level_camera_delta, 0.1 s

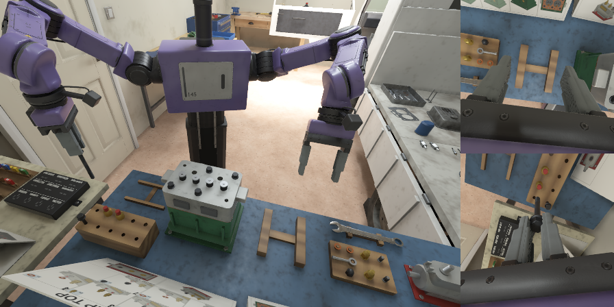R -376 346 413, 0 100 0, 29 0 -96, 16. L 226 361 360, -12 89 -44, -96 0 27, 68. Base. Camera 701, 2 65 76, 100 -3 0

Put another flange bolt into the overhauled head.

R559492493500484500484 L501501499500500500500 B500500500
